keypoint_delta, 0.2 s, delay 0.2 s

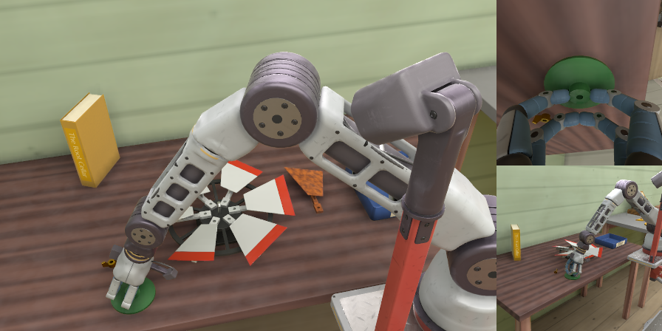R -308 869 648, -39 92 7, -18 0 -98, 25, tips 18 -19 131, 18 22 131, -18 6 131, -18 -6 131. Base. Camera 884, -2 63 78, 100 4 0

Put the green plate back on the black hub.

R500492500497501485503501516t500513494i500481491m500483489r500517489 B500500500
